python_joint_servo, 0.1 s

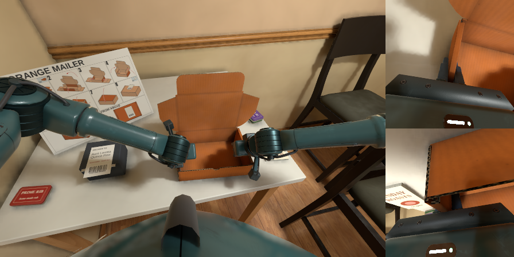R joints 86 49 -119 115 -143 55 -93, 473 -204 22, 51 3 -86, -5 100 1, 9. L joints 87 15 -118 105 -136 71 -69, 464 31 28, 53 3 -84, 6 -100 0, 9. Torso joints 396. Base. Head -3 46. Camera 109 -4 525, 70 -4 -72, -5 -100 0
right.servo_j([1.496, 0.861, -2.081, 2.009, -2.497, 0.961, -1.622])
right.gripper.move(0.009)
left.servo_j([1.514, 0.256, -2.067, 1.837, -2.370, 1.240, -1.202])
left.gripper.move(0.009)
torso.move(0.396)
base.move(0.000, 0.000, 0.000)
head.move(-0.051, 0.798)

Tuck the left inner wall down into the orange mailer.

right.servo_j([1.473, 0.860, -2.083, 2.002, -2.553, 0.961, -1.592])
right.gripper.move(0.007)
left.servo_j([1.515, 0.257, -2.067, 1.835, -2.370, 1.238, -1.204])
left.gripper.move(0.004)
